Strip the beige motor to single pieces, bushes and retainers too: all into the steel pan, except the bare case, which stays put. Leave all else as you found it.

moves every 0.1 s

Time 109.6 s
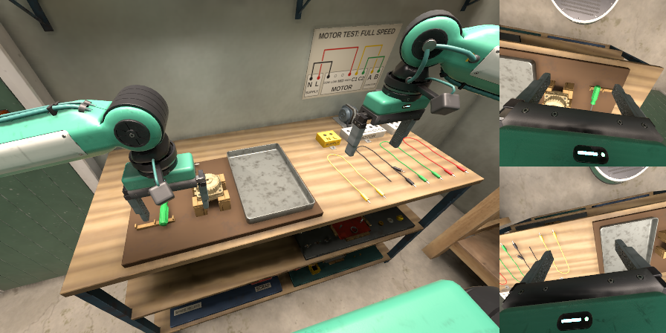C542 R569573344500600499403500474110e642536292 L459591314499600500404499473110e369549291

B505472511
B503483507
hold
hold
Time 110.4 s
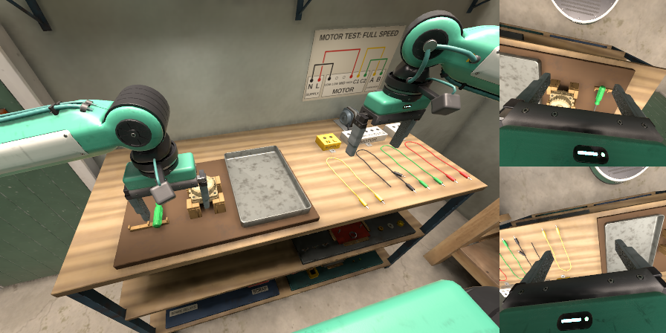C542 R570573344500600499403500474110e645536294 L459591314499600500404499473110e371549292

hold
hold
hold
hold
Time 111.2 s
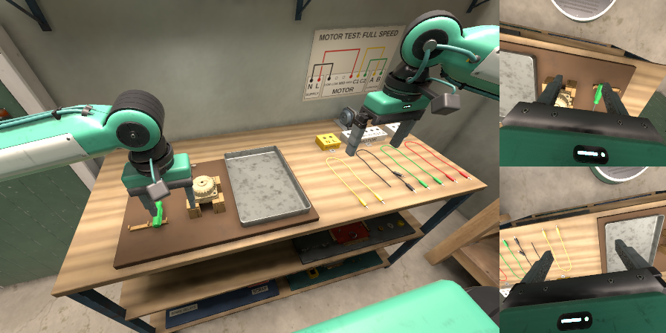C542 R570573344500600499403500474110e645536294 L454595319499600499404499473059e369551290

L473525524499500499500
L471526526
L471526527499500500500
L470527527
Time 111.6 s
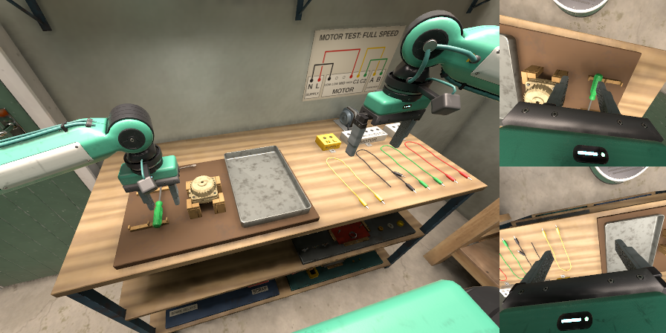C542 R570573344500600499403500474110e645536294 L442607331500600496404499474050e364559285

L471527527499500499500
L471526526e494510493
L474522523
L479518518500500500500
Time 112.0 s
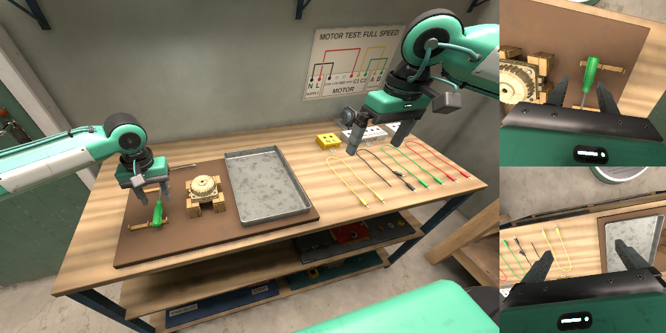C542 R570573344500600499403500474110e645536294 L431617341501600495404500474050e361563282

L486512512
L491507507500500500500
L496503503
hold
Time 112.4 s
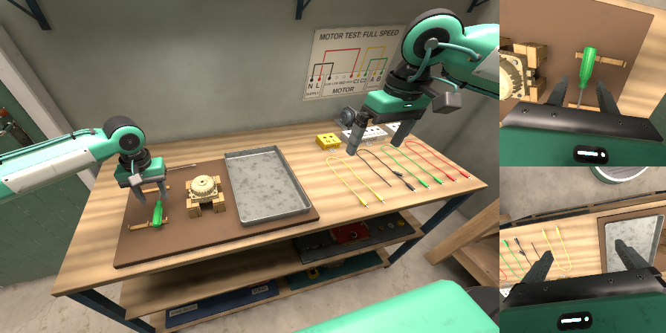C542 R570573344500600499403500474110e645536294 L428620344501600495404500474050e361565282

L500499499
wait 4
L499498498
hold
hold
hold
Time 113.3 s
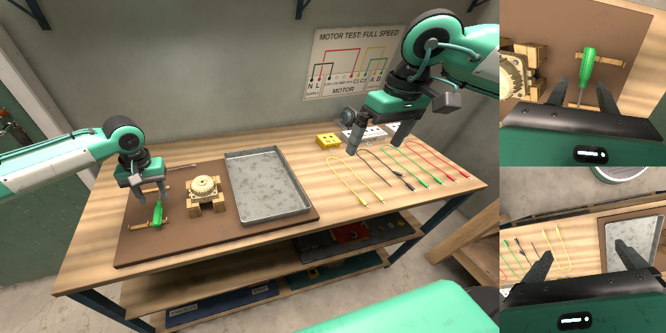C542 R570573344500600499403500474110e645536294 L428620344501600495404500474050e361565282

L498509498
L496519498500501500500
L495524498
L496524499
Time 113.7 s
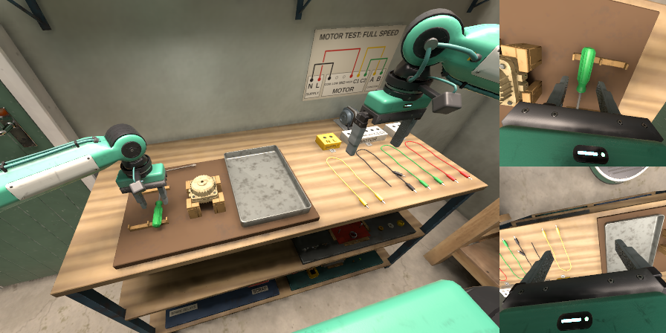C542 R570573344500600499403500474110e645536294 L426626344501600494403500474050e361568281

L498523498
L500520499
L500516499
L500512499
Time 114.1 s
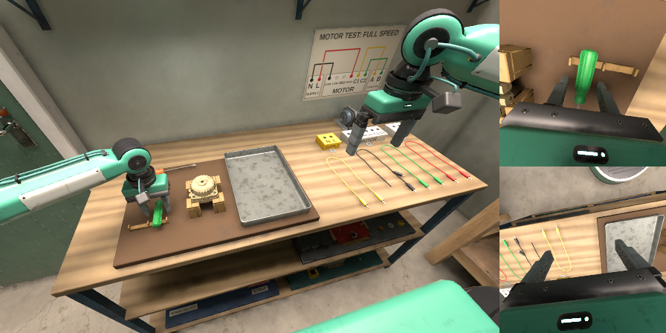C542 R570573344500600499403500474110e645536294 L426635344501600494403500475050e361573281

L499506499
hold
L500499499
L500499499500500500460
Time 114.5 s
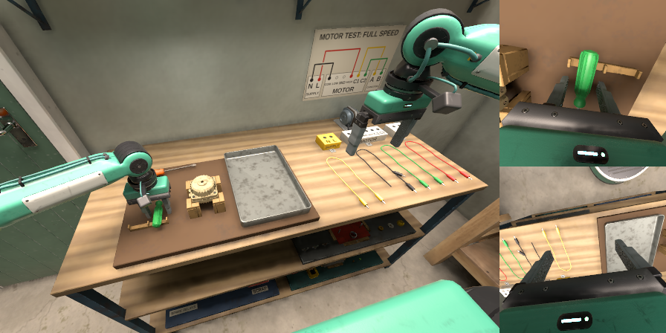C542 R570573344500600499403500474110e645536294 L426637344501600495403500475050e361574280

L500499499500500500460
L499499499500500500460
L499499499500500500475
hold
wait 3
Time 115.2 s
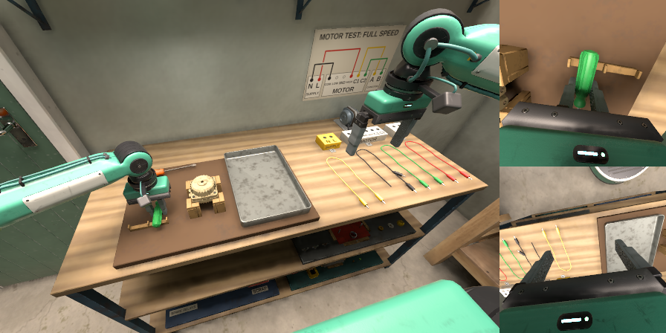C542 R570573344500600499403500474110e645536294 L426637344501600494403499475024e361574281

R493498499500505500460 L500492499e500494501
R483498501500512500460 L500483499500500499500e499489501
R470496503500521500460 L499473499499499498500
R458495504500530500468 L499468499497496496500
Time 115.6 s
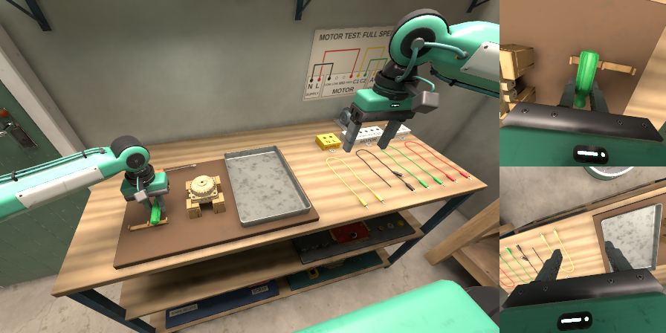C542 R563573345500600499400500491068e641531298 L426631344502600494403501474024e360570281

R450494505500535500500e466461528 L500471500495492491500
R446494505500537501500e461460528 L501477501492488486500
R445494506500539501500e458461526 L502481501491486483500
R446494506500539501500e455464524 L502481501490485482500
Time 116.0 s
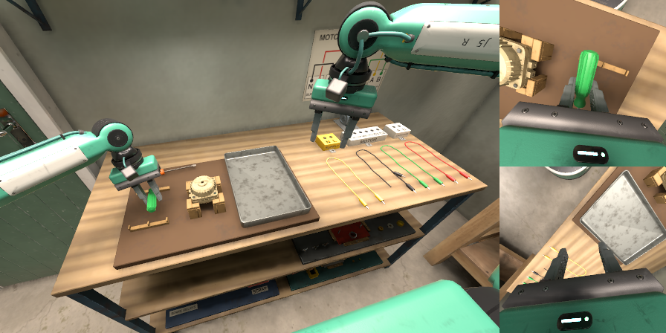C542 R541571348500600499410501544055e625514309 L427621344522597486410514458024e359570278

R447494506501539501500e453467522 L502481502490485482500
R447494505501539501500e450470520 L502481503490485483500
R447494505500539501500e448472517 L502481503490486483500
R447494506500539501500e446474514 L502481503490486483500
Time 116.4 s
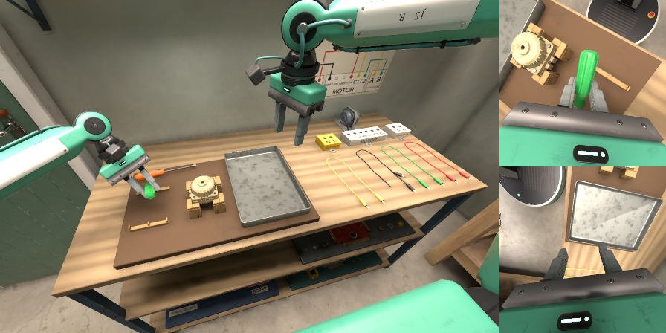C542 R519569351500600499448500586055e605501317 L428614346549585480427527437024e357573275

R447493507500538501500e444476511 L502479503490485483500
R447493506501538501500e443478508 L502480503490485483500
R448493506501539501500e442481505 L501480504490485482500
R448493506500539500500e441484503 L501479505490485482500
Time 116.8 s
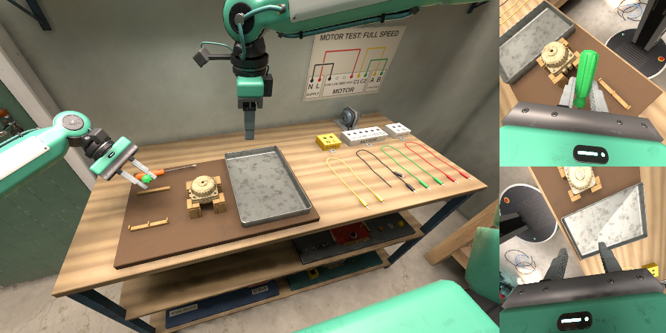C542 R496566354499600500503500600055e581491320 L429605348573566482452532419024e355577271

R448493506500538500500e441488501 L501479505490485483500
R448493506500538501500e441491498 L501479505490485483500
R449493506500538501500e444498500 L501479505490485482500
R449492506500538501500e447506505 L501478505490485482500
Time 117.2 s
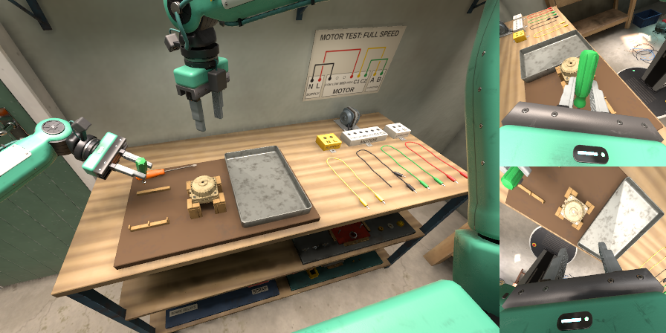C542 R473563357500600500557500582055e556486319 L429597350590542493480528406024e353581266

R449493506500538501500e446509503 L500479506490485483500
R450494505500536500500 L500479507490485483500e498516487
R451494502501531500500e448514499 L499479507490485483500e501525486
R452494499501525501500e453520502 L499479506491486483500e503529486
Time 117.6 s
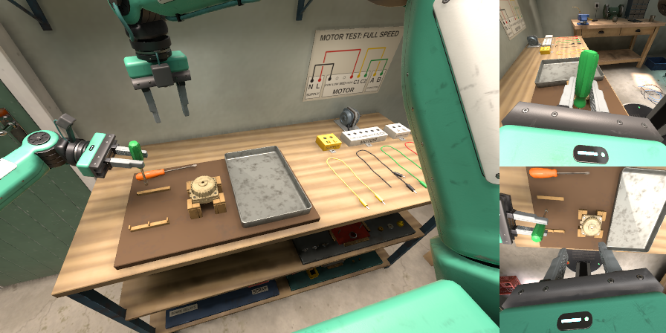C542 R451561359501600500590500543055e534490319 L428588353598519510507515401024e352588259

R455497496500517501500e456522501 L499481506492487484500e505528488
R458498493500510501500e460524502 L499484505493489487500e505523490
R461498490e463524501 L500489503495493491500e505517493
R466499490e466523500 L501493501497496495500e504512497
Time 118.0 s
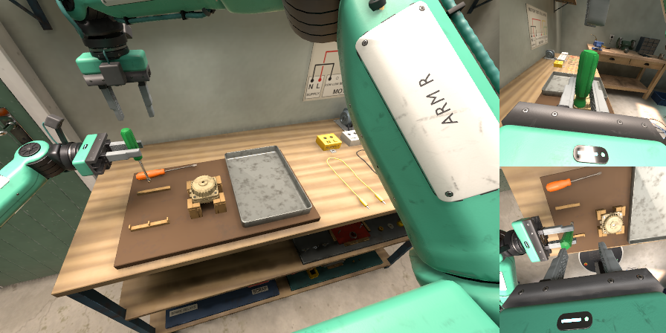C542 R432560357500600499596500527055e517498319 L428582356597502524524502403024e353597254

R475500492e474520500 L501496500499498498500
R486500494e483515501 L501498500500499499500
R495499497e491509501
Re495505502
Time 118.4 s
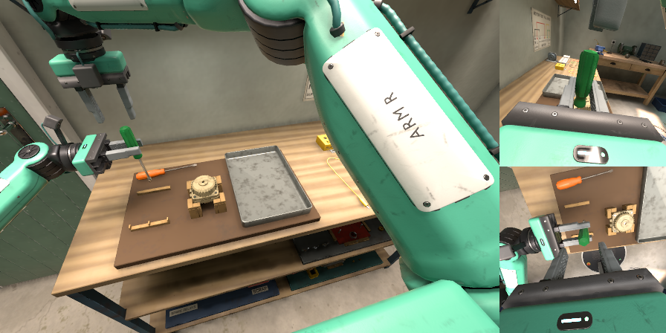C542 R424560355500600500596500527055e511503318 L428581356596499526526500404024e354599253

R502499499500501500500
hold
hold
hold
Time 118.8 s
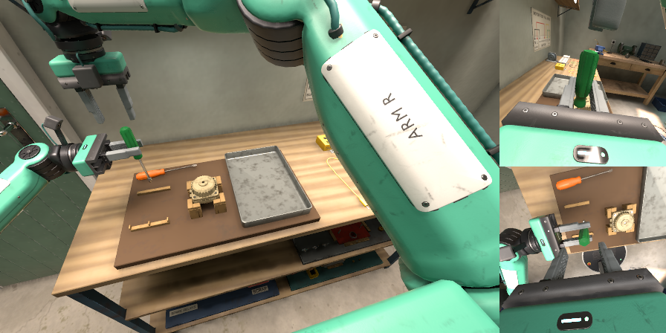C542 R424560355500600500597500526055e510504318 L427581356596499526526500404024e354599253

hold
R502498498 L503498499
R503498498
L503498499
hold
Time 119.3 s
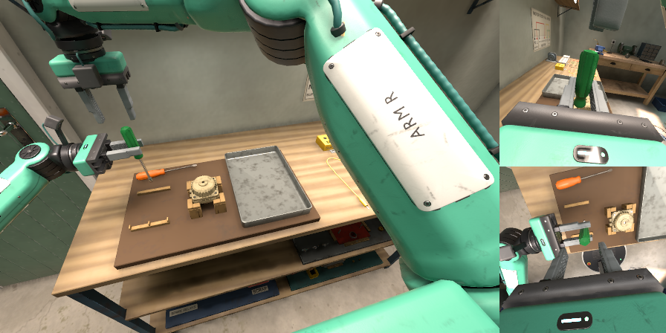C542 R424560355500600500597500526055e511503318 L428581356596499526526500404024e354599253

hold
R502499499
R503501500
R504506501500499500500
R504513502500499499500
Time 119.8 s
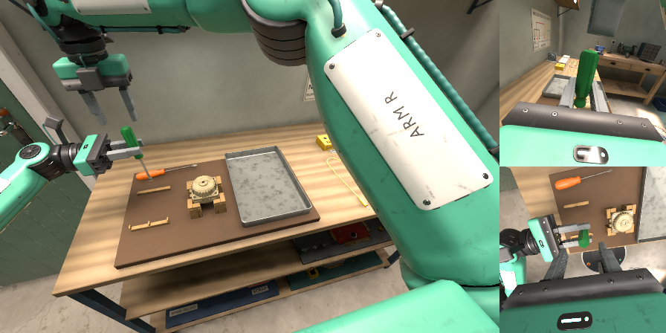C542 R425562356500600500596500527055e511504319 L428581356596499526526500404024e354599253

R504519503
R503522502500500499500
R503522500
R502520499
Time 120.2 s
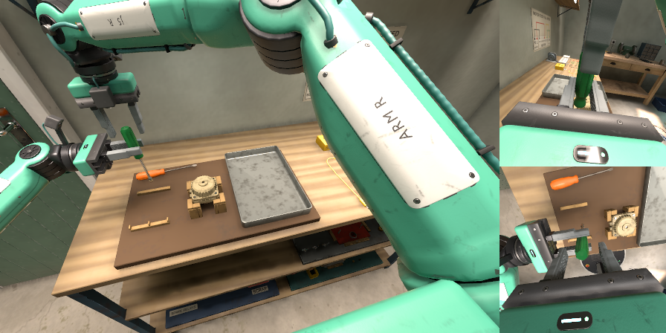C542 R426572356502600499596498527055e511507321 L428581356596499526526500404024e354599253

R502514499
R502508499
hold
hold
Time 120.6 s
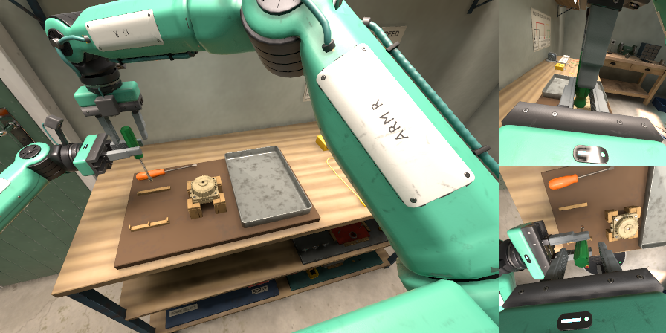C542 R426575356502600500596498527055e511508322 L428581356596499526526500404024e354599253

R501499499500500500460
R501499499500500500460
R502500499500500500460
R502499499500500500476 L501499499
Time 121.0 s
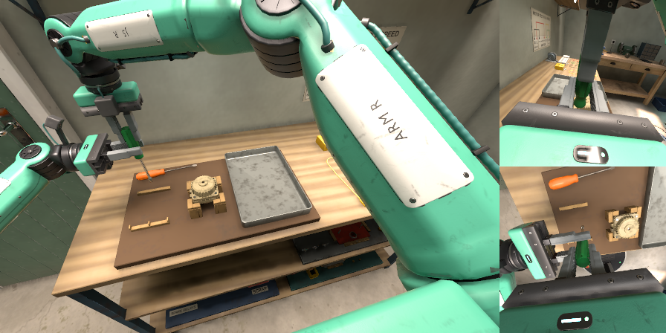C542 R426575356502600500596498527021e511508322 L428581356596500526526500404024e354599253

hold
R502499499
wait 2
L501499499500500500540
L501499499500500500540
L501499499500500500540
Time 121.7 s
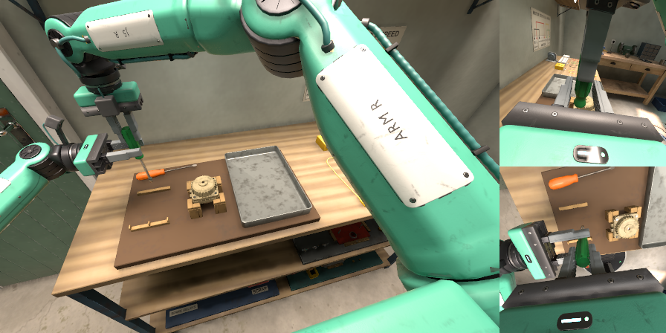C542 R426575356502600499596498527021e511508322 L428581356596500526526500404045e354599253

L501499499500500500530
hold
hold
R504498500
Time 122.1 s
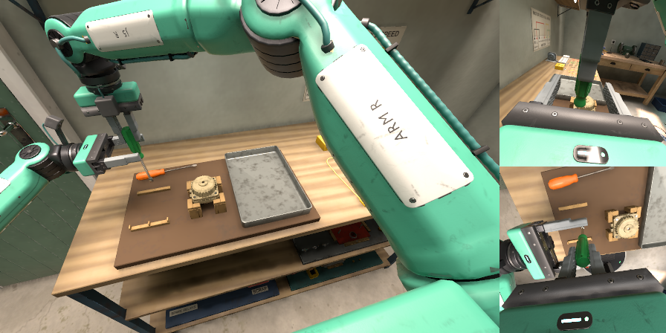C542 R426575356502600499596498527021e511508322 L428581356596500526526500404075e354599253

R510499501
R519499503500502500500
R530499506500506501500
R538498509500514501500
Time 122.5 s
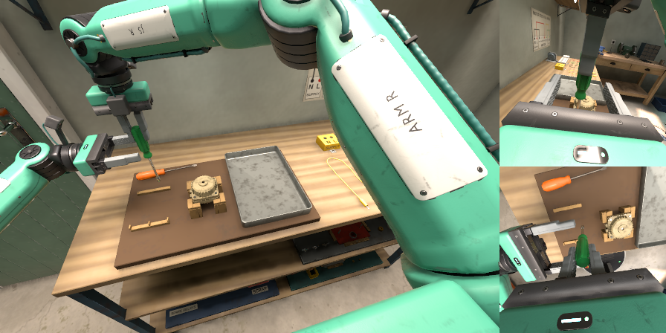C542 R433575358502600500597499523021e519505325 L428581356596499526526500404075e354599253

R543498509500527501500
R542500507500533501500e530481498
R537501506501528501500
R530502504500519500500
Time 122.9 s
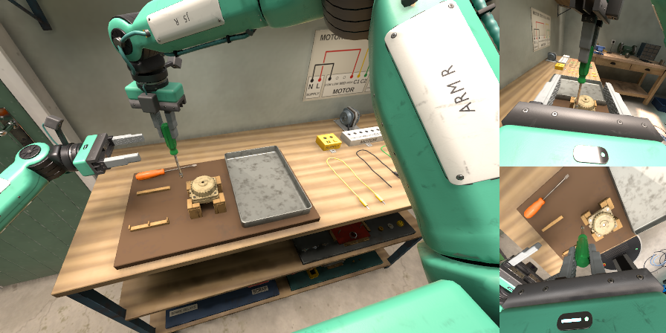C542 R449576361500600500599500483021e532497324 L428581356596500526526500404075e353599253

R521502503500509500500
R513502502
hold
R503499499
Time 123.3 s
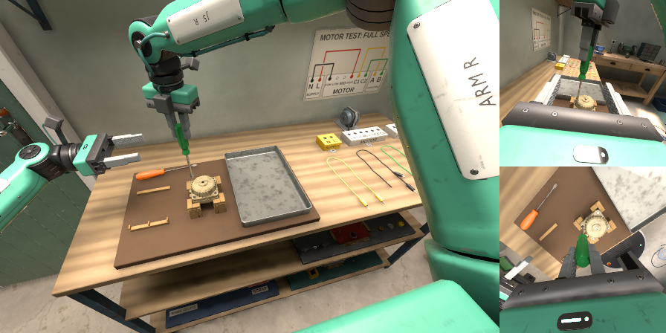C542 R455577363500600500597500475021e537495325 L428581356596500526526500404075e354599253

hold
hold
R501505499500506500500e498508506
R500510499499512500500e499513510
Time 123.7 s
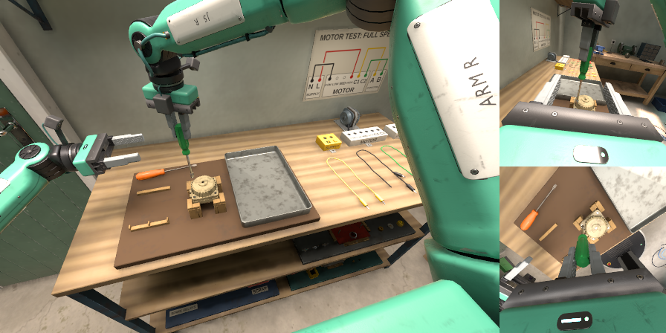C542 R455578363500600500596500472021e537496325 L428581356596500526526500404075e354599253

R500513499499515500500e497511508
R501512499500510500500
R501507498500485500500
R500502499500458500500
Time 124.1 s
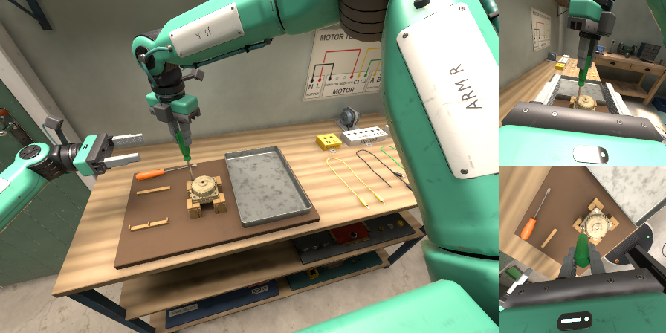C542 R455582362500600500595500468021e537499328 L428581356596500526526500404075e354599253

R501501499500445500500
R501501499500443500500
R501501499499442500500e504519513
R501501499499442500500
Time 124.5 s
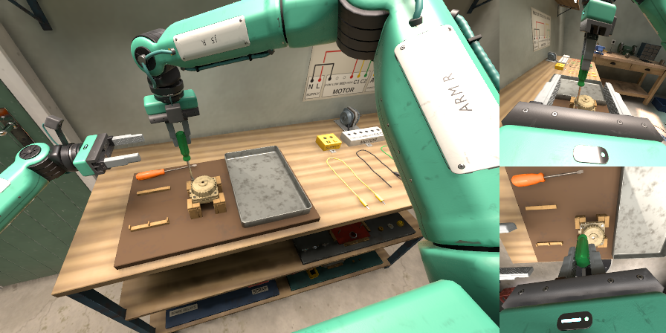C542 R454582363500600500588500547021e540506333 L428581356596500526526500404075e354599253

R501501498500442500500
R501500497500442500500
R502499499500443499500e502516509
R501498498500442499500
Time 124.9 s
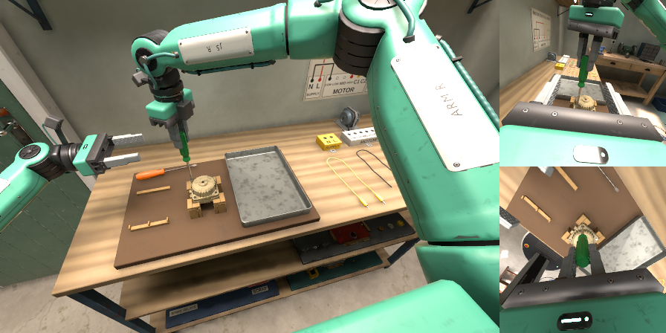C542 R454583362500600500524500597021e543513337 L428581356596500526526500404075e354599253

R502499498500442499500
R502499498500442500500e501515507
R502499499500443500500
R502499498500443499500
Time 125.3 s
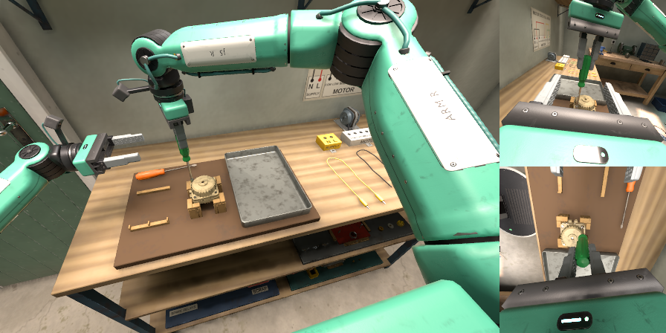C542 R454583362500600500442500582021e545518340 L428581356596500526526500404075e354598253

R502499498500443499500
R503499498500443499500e500512505
R503499499500443500500
R503499499500442499500
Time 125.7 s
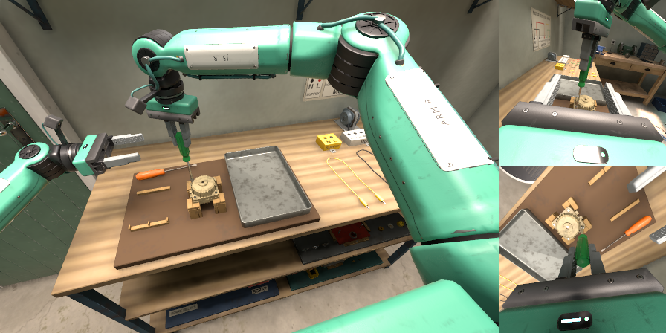C542 R455583362499600501401499511021e546524343 L428581356596500526526500404075e354599253

R502499499500442499500e498512504
R502499499500443499500
R502498499500443499500
R502499499500447499500
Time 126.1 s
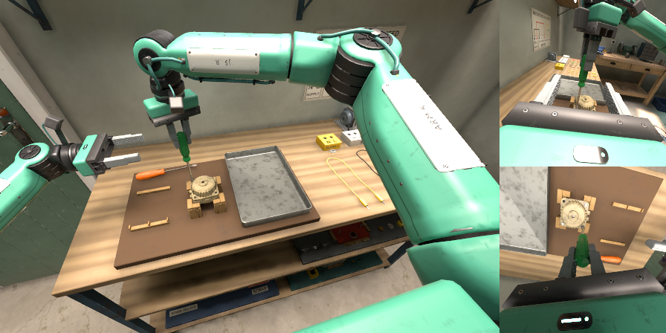C542 R455583362499600500426500433021e547528344 L428581356596500526526500404075e354599253

R502499499500467500500e498504501
R502499499500488500500
hold
hold
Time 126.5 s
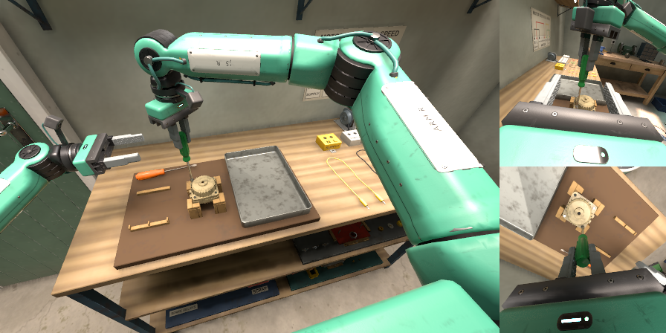C542 R455583362499600500449500414021e547529345 L428581356596500526526500404075e354599253

hold
hold
R501492498500524500500
R500486498500548500500
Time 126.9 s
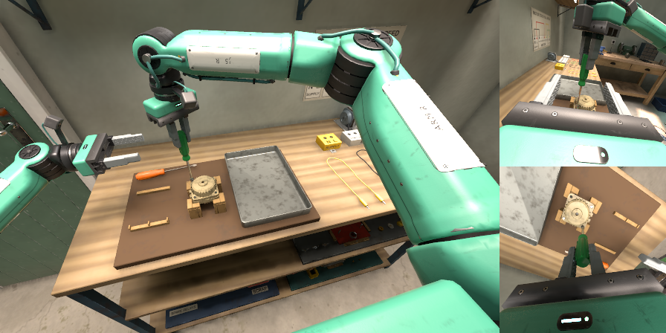C542 R455581362500600501430500429021e547528344 L428581356596500526526500404075e353599253

R500489498499558500500
R501496499499558501500
R501499500500559501500e497489496
R501499500500559500500
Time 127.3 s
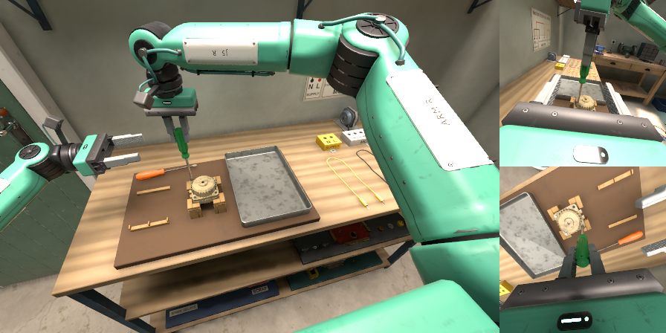C542 R454580362500600501400500507021e546523342 L428581356596500526526500404075e354599253

R501498499500559500500
R501499499500559501500e496489495
R501499500500558501500
R501498500500558501500
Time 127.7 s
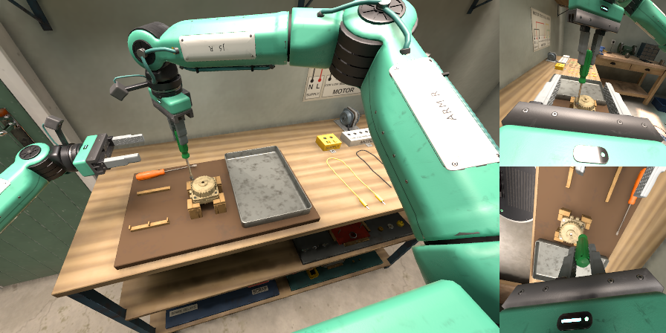C542 R454580362500600500441500580021e544518340 L428581356596500526526500404075e354599253

R501498500500559501500e495488493
R501499500500559500500
R501499500500559500500
R502499500500559501500e494488493
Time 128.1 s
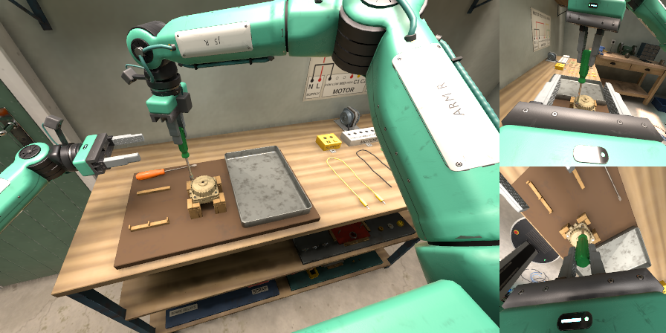C542 R454579362501600500524500597021e543512337 L428581356596499526526500404075e354599253

R502499500500559501500
R503499500500559501500
R503499500500558500500e492486490
R502498500500558500500
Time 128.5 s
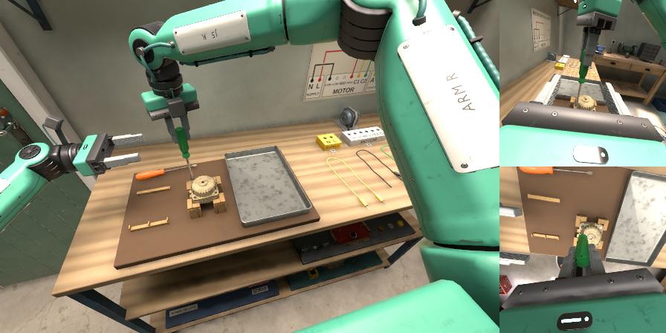C542 R455580363501600500589500545021e541505333 L428581356596500526526500404075e354599253

R502498499500559501500
R502499499500559501500
R503499499499559501500e489486486
R503499499499559500500e490490490
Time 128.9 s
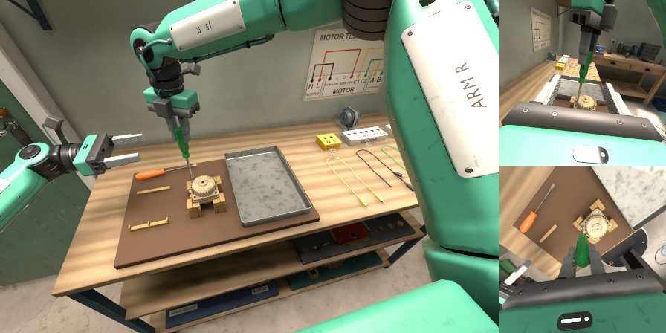C542 R455579362500600499592500460021e538498327 L428581356596500526526500404075e354598253

R502498499500558500500e494496495
R502498499500554500500e498501501
R502499499500535500500
hold
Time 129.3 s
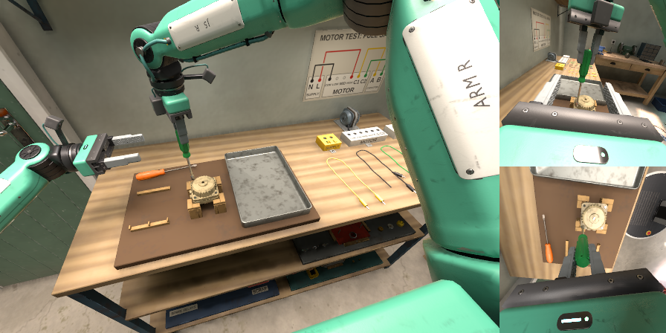C542 R455579362500600500551500414021e537497326 L428581356596500526526500404075e354599253

hold
hold
R501506499500521501500
R501512499500535501500
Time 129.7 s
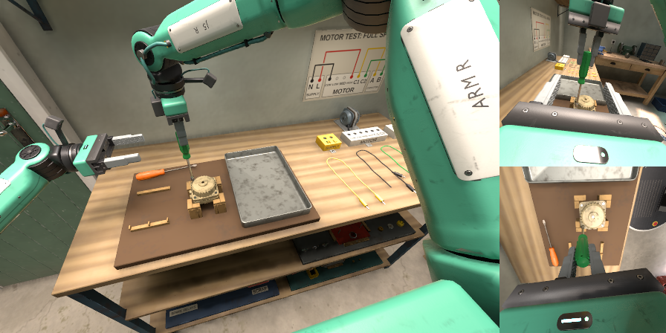C542 R455582362500600500533500405021e536496325 L428581356596500526526500404075e354599253

R500509499500506500500
R500502499500465500500
R501502500500445500500
R502502500500441500500
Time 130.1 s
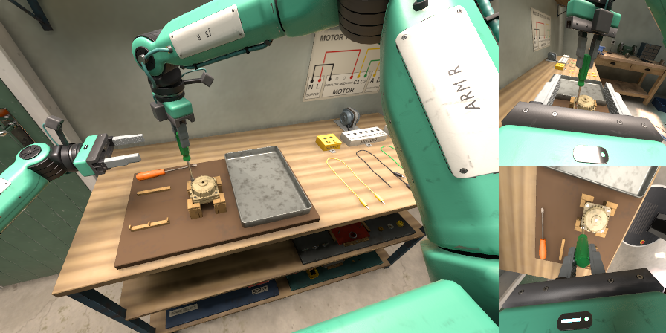C542 R455582363500600500572500430021e537500328 L428581356596500526526500404075e354599253

R501502500500441500500
R500502499500440500500
R500502499500440500500
R501502499499440500500e504519512
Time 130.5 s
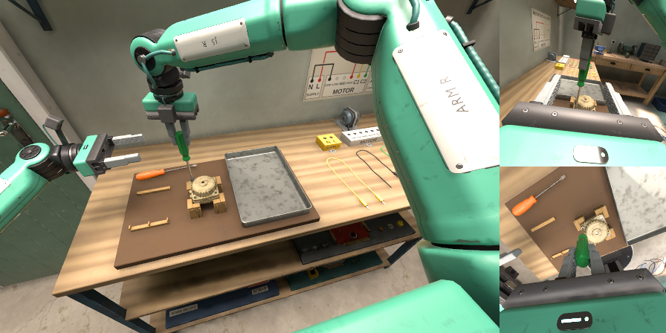C542 R454582363500600500600500509021e541507334 L428581356596500526526500404075e354599253

R501502499499440500500
R501501498500441500500
R501501498500441500500
R501501498499440500500
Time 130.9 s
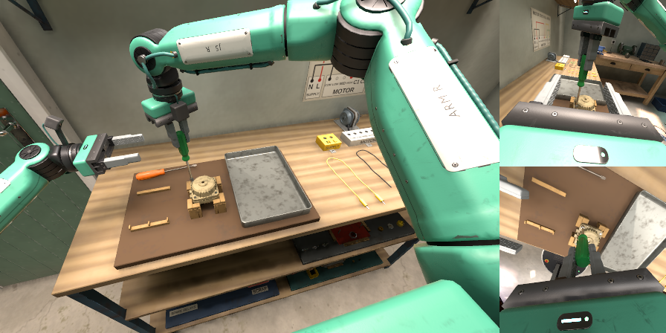C542 R454582362500600500558499582021e543513338 L428581356596500526526500404075e354599253

R501501498499440499500e501517508
R501501498500441500500
R502501498500441500500
R502501498500440500500
